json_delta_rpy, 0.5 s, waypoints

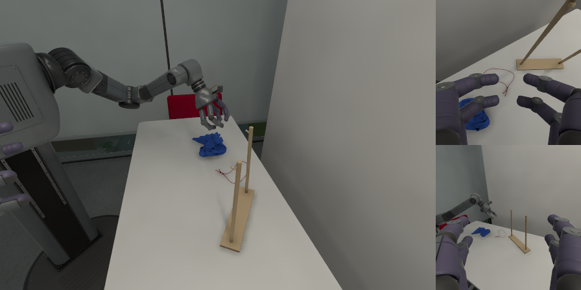R 497 -86 484, 29 95 -7, 96 -29 -1, 151, tips 22 -87 176, 22 87 176, -22 87 176, -22 -87 176. L 525 556 271, 58 5 -82, 17 -98 5, 41, tips 22 35 161, 22 -26 156, -22 -26 156, -22 26 156. Camera 929 -126 699, -44 71 -56, 84 53 2

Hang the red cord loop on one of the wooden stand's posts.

{"right": {"position": {"x": 0.1, "y": 0.2, "z": -0.2}}, "left": {"position": {"x": 16.8, "y": -1.9, "z": -127.0}, "rotation": {"roll": 1.0, "pitch": 9.8, "yaw": 5.3}, "grip": 0.16, "thumb": {"thumb_x": 0.0, "thumb_y": -13.3, "thumb_z": -6.6}, "index": {"index_x": 0.0, "index_y": 9.5, "index_z": -3.0}, "middle": {"middle_x": 0.0, "middle_y": 9.5, "middle_z": -3.0}, "ring": {"ring_x": 0.0, "ring_y": -9.5, "ring_z": -3.0}}}
